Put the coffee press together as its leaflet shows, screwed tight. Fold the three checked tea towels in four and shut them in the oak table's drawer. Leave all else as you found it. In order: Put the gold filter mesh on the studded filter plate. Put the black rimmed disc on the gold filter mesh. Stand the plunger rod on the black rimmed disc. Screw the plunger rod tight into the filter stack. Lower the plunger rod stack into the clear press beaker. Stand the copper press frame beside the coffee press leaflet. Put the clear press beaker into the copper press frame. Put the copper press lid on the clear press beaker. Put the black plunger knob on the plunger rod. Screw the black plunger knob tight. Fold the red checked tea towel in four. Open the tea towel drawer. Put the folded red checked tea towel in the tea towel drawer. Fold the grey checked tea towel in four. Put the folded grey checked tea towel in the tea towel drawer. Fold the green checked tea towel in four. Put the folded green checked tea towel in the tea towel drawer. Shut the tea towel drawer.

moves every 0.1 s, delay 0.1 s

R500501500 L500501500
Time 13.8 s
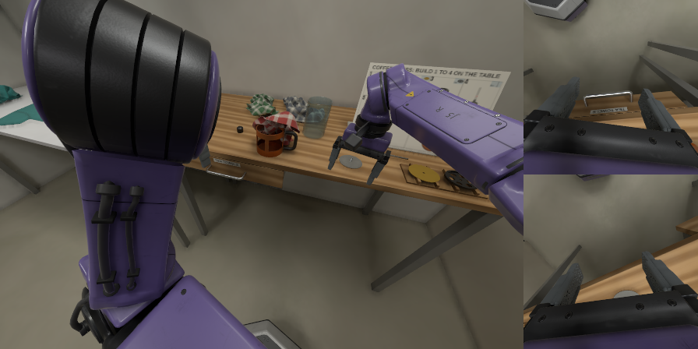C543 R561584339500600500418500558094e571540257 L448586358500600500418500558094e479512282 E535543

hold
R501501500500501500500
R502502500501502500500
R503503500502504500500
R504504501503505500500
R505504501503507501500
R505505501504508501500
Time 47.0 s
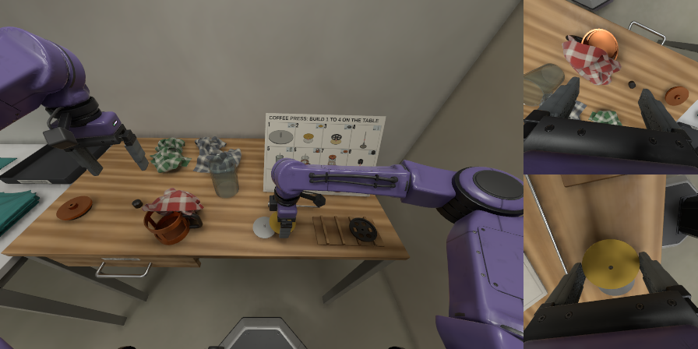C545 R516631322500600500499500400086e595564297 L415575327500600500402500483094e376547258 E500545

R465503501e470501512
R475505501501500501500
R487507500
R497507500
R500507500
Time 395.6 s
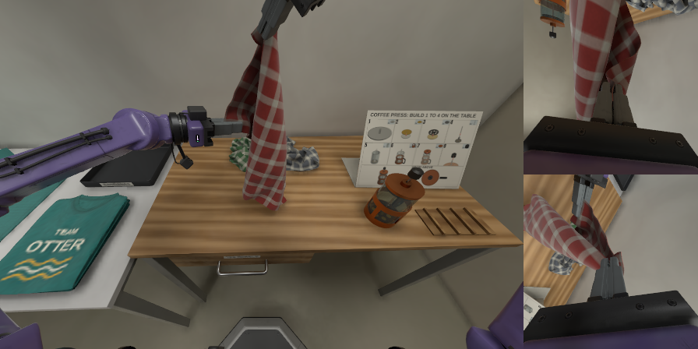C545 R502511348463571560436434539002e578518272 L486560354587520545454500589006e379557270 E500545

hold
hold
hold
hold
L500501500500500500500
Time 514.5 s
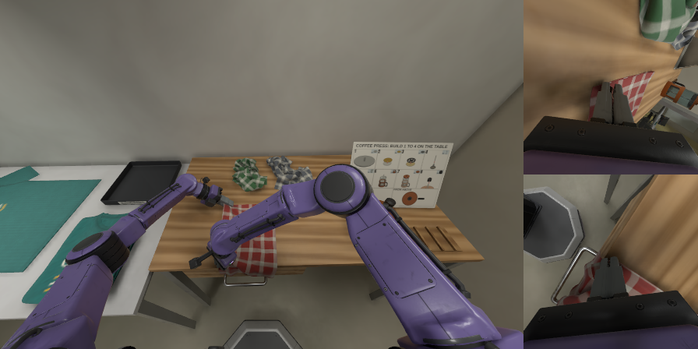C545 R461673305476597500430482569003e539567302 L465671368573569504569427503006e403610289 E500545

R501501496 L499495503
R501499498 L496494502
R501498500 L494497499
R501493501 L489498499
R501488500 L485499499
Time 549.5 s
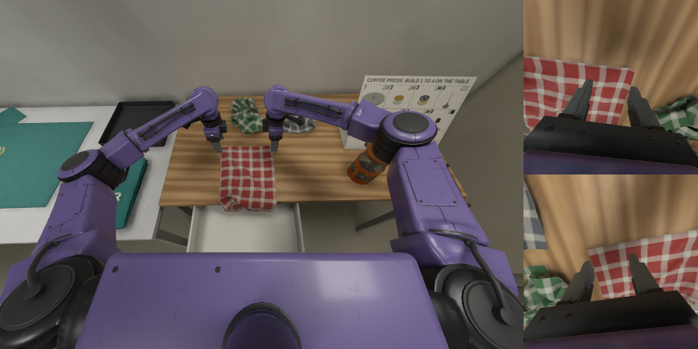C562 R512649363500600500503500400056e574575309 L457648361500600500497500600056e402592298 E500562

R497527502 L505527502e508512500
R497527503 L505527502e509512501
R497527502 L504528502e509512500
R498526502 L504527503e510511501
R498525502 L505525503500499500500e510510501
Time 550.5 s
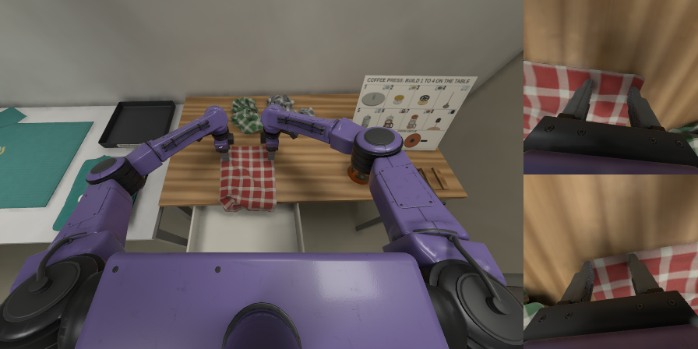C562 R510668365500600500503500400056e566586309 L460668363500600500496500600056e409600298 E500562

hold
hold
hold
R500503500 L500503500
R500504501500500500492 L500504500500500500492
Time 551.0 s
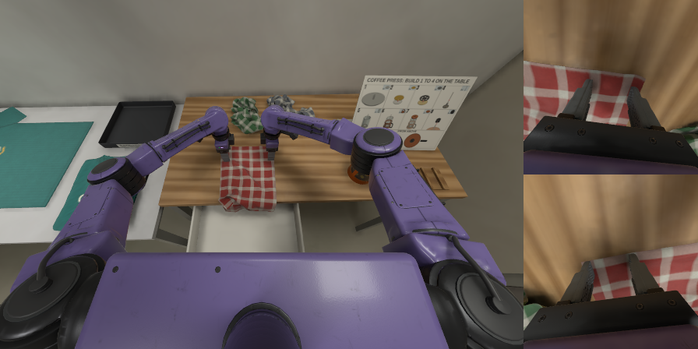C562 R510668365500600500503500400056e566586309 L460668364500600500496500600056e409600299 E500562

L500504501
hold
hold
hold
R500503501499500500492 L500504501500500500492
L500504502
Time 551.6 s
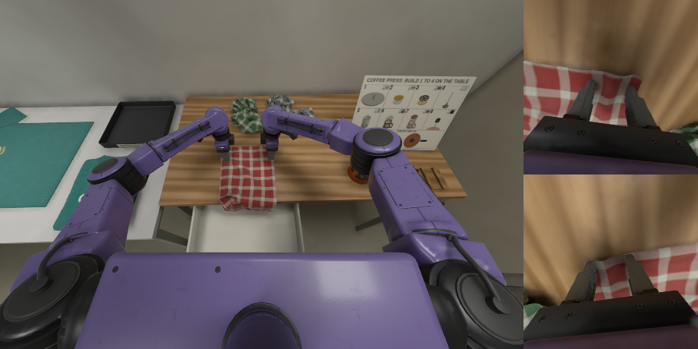C562 R510668366500600501503501400048e566586309 L460668364500600500496500600048e409600299 E500562

hold
R500504501
hold
R500504501500500500492 L500504501500500500492
R500504502
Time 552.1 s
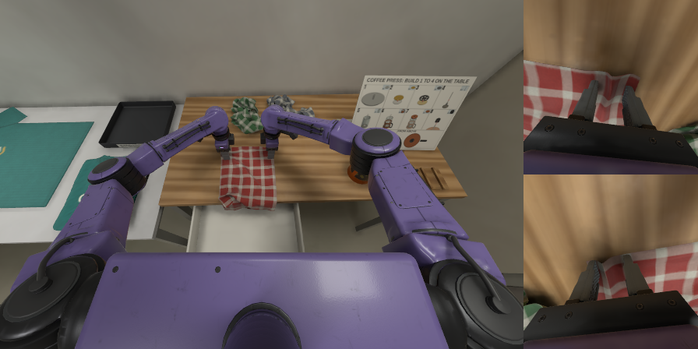C562 R510668366500600500503500400040e566586309 L460668364500600500496500600040e410600299 E500562

R500504502500500500492 L500504502500500500492
hold
R500503502
hold
R500504502499500500492 L499504502500500500492
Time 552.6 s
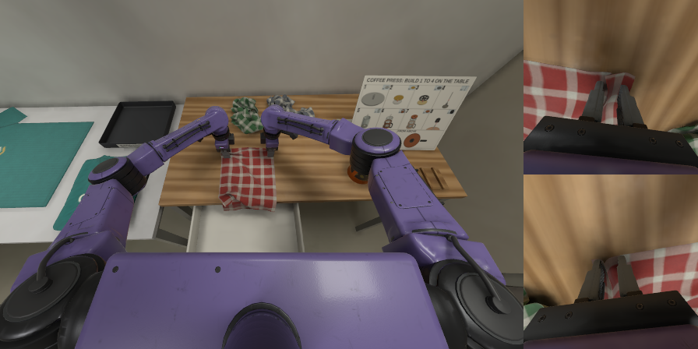C562 R510668366499600501503501400024e565586310 L460668365500600500496500600024e410600299 E500562

hold
L500504502500500501497
hold
hold
hold
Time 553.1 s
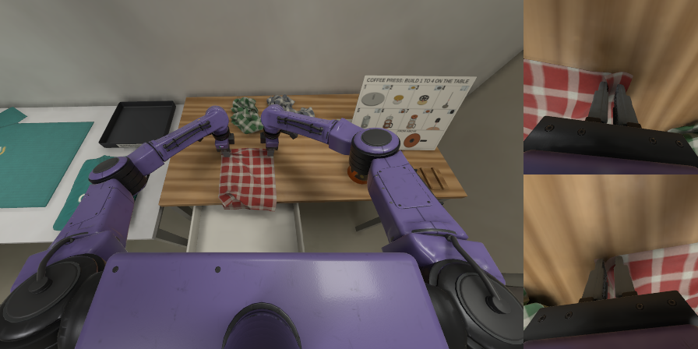C562 R510668367499600500503500400017e565586309 L460668365499600501496499600014e410600300 E500562

R500504502500500499493 L500504501499500500495
hold
R501504502
L499504501
hold
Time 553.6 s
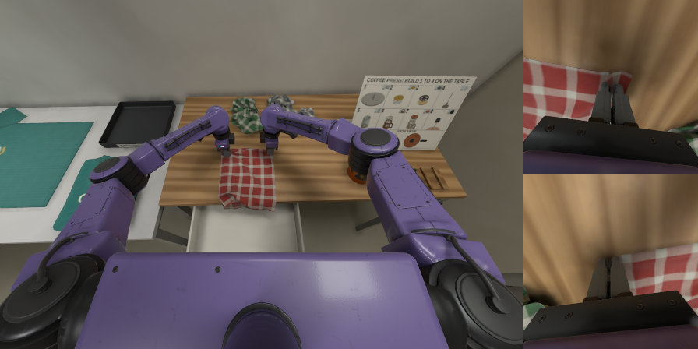C562 R510668367500600501503501400009e565586309 L461668365499600500497500600009e411600300 E500562

hold
hold
hold
L499504501500500500500
hold
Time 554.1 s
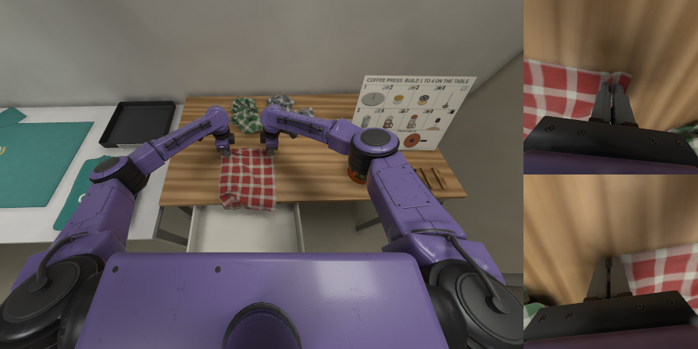C562 R510668367500600501504501400009e565586309 L461668365499600500497500600009e411600300 E500562

hold
hold
hold
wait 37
R501504501500501500495
L500504502
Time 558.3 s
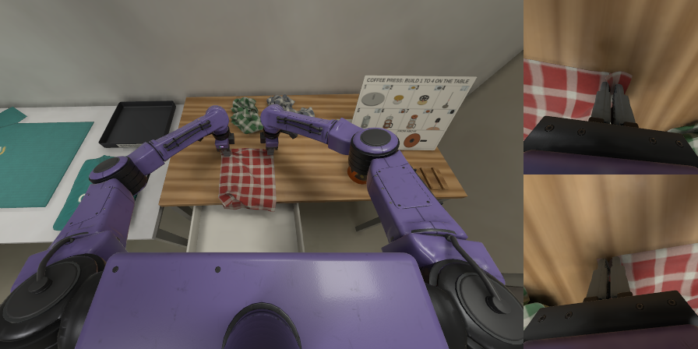C562 R510668367500600501504501400007e565586309 L461668365500600500497500600009e410600300 E500562

R500504502
hold
L499504501500500500495
R501504501
hold
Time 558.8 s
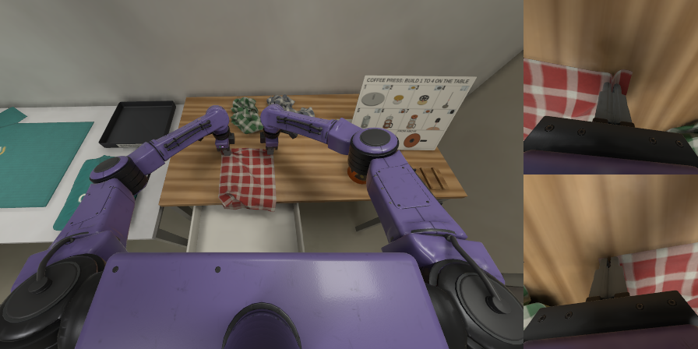C562 R510668367500600501503501400004e564586310 L461668365500600500497500600002e411600300 E500562

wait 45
R501500500 L499500500
R501496499 L499496499
R501488497 L499488498e495497499
R500481496 L500481496e493495499
R500476494 L501476494e492493499
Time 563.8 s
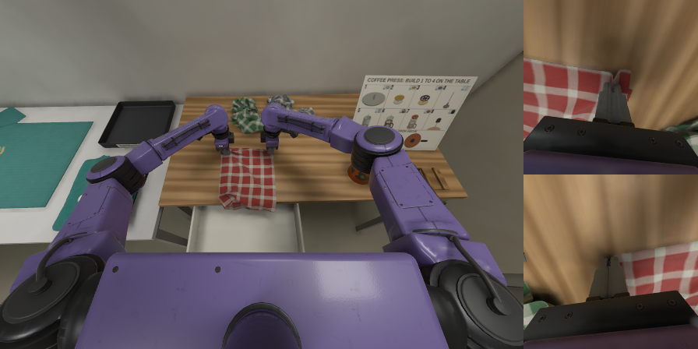C562 R510666366500600501503501400004e566585309 L460666364499600500497500600002e409599298 E500562

R500475493 L501475493
R500475493 L500475494
R500475494 L500476494
R501476495e509488500 L500476494
R500477494e508490500 L501477494
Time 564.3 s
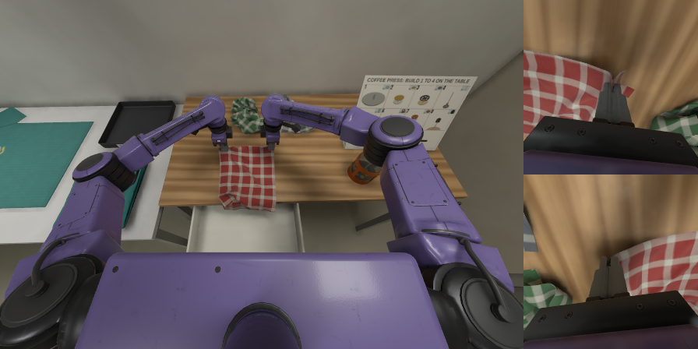C562 R510655363500600501503501400004e571578309 L460655362499600501497499600002e406595299 E500562

R501481495 L500481495
R501486496 L500486496
hold
hold
R500501500 L500501500
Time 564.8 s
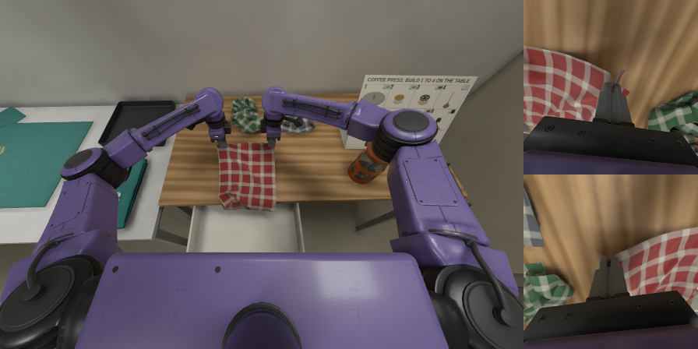C562 R510647362500600501503501400004e573573309 L461647360500600501497499600002e403591299 E500562

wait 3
R501504501 L501504501
R501507502 L501507502
R502512503 L502512503
R503516504 L503516504e507509500
R503518505500499500500 L504518504e509512500
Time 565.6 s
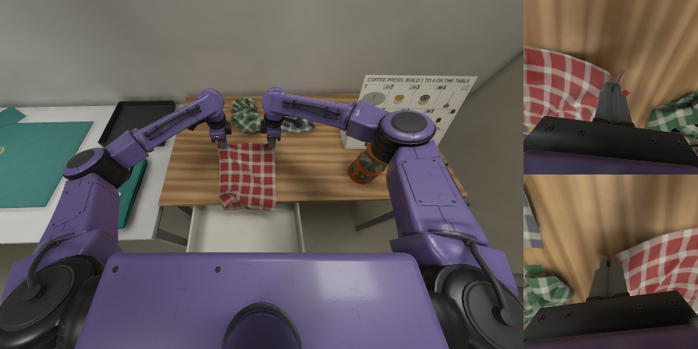C562 R511649362500600500503500400004e573574309 L461649361500600500496500600002e404592299 E500562

R504519505 L504519505e509511500
R503519505 L504519505
R504518505 L503518505500500499500
R503516504 L503516503
R502512503 L502512503
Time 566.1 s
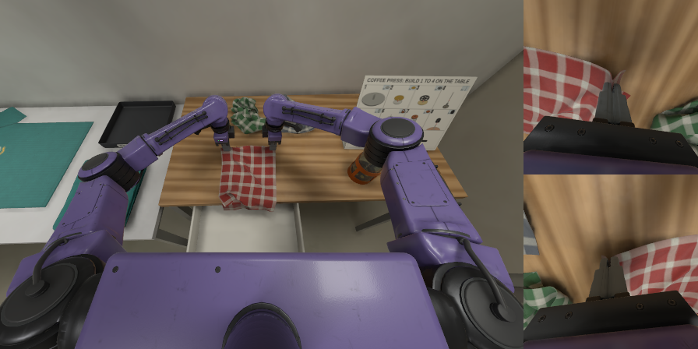C562 R512657364500600500504500400004e571579309 L463657363500600500497500600002e408596299 E500562

R501507502 L501507501
R500504501500500500500
hold
R500501499 L500501500
hold
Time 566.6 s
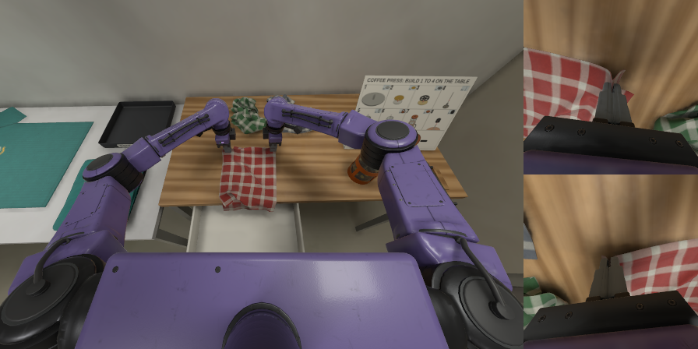C562 R513660365500600500503500400004e570581309 L463660363500600500497500600002e409597300 E500562

hold
hold
R500505501 L500505501
R499509502 L500509502
R499514503e494512499 L500514503
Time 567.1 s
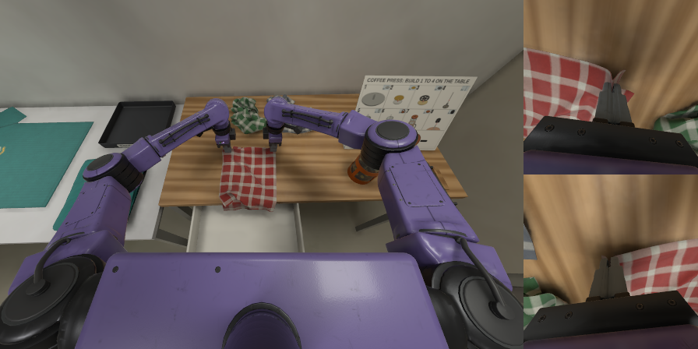C562 R513661365500600500504500400004e570581309 L463661364500600500497500600002e409597300 E500562

R499516504 L500516504500500501500
R499516504 L500516503
R499514504 L500514503
R500510502 L499509502e503506499
R500505501
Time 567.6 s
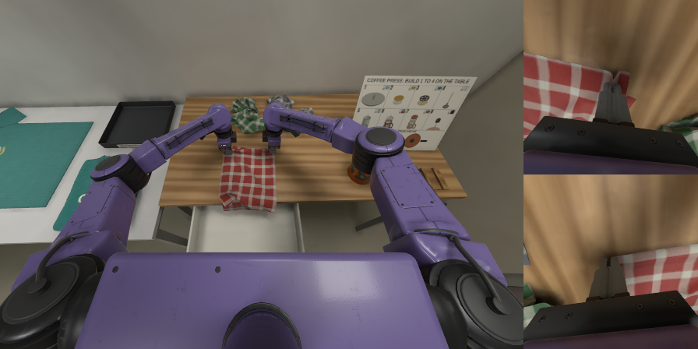C562 R512667367500600500504500400004e567585309 L463667365499600500497500600002e412599300 E500562

hold
hold
hold
hold
hold
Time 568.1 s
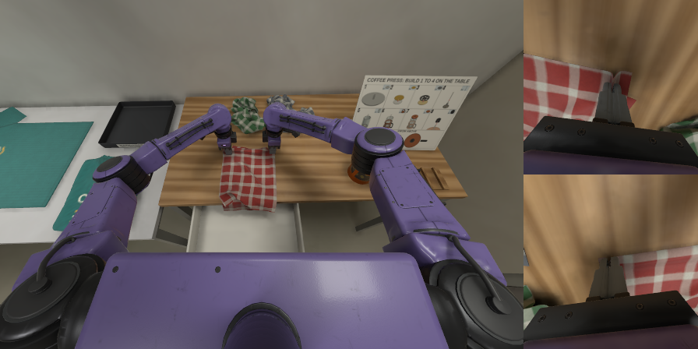C562 R512667367500600500504500400004e567586309 L463667365500600500497500600002e412600300 E500562

L500500500500500500540
L501499500500500500540
L503497500500500500537
L505496499
L506494498
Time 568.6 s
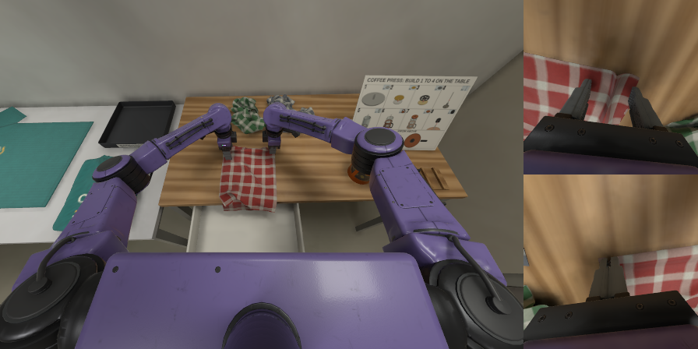C562 R512667367500600500503500400004e567586309 L463666365500600500497500600060e412600300 E500562

L507494498
L507494499500500499500
L507495499
hold
hold
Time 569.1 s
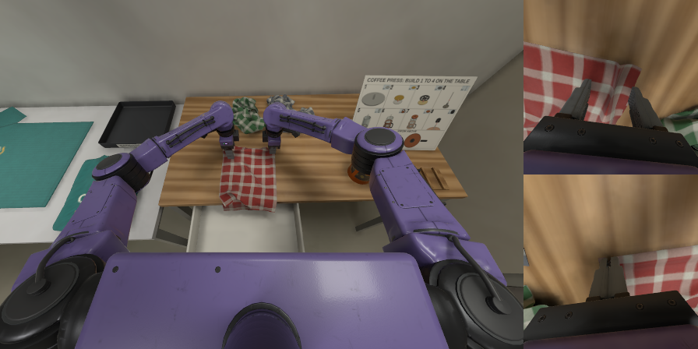C562 R512667367500600500503500400004e567586309 L466664365500600500497500600060e413599301 E500562

hold
R502501500 L502501500
R504501501 L504502500
R507502502500501500500 L507503499
R508502502 L507504499
R508502502 L507503499
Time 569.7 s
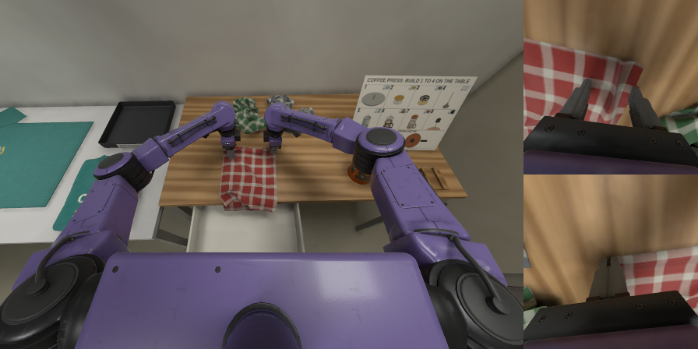C562 R514667367500600500503500400004e567585309 L468664364500600500497500600060e414599301 E500562

R507501501 L506503500
hold
L502502500
hold
hold
L502503501
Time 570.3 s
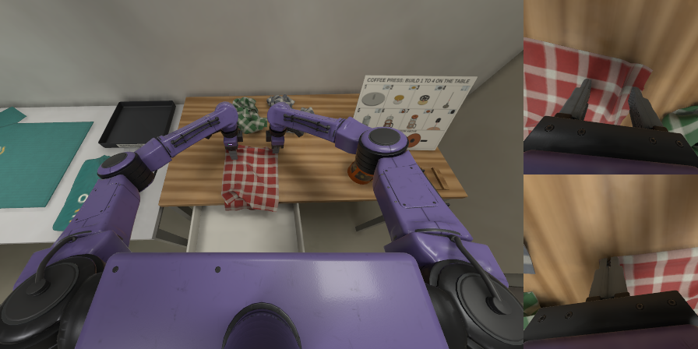C562 R516667368500600500503500400004e569585309 L470665364500600500497500600060e415599302 E500562

L503505502500500501500
L505508503
L506509503e510506501
L507509503
L506508502
